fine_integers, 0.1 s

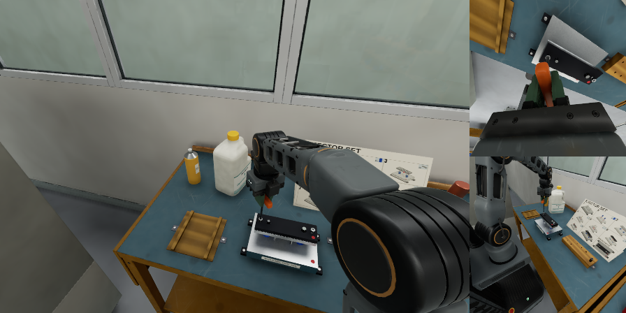R 458 171 219, 0 0 -100, 55 -83 0, 15. Base. Camera 26 181 687, 79 14 -59, 17 -99 0
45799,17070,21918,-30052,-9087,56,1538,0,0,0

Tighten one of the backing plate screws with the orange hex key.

45819,17088,21913,-30063,-9051,89,6,-1,0,-1
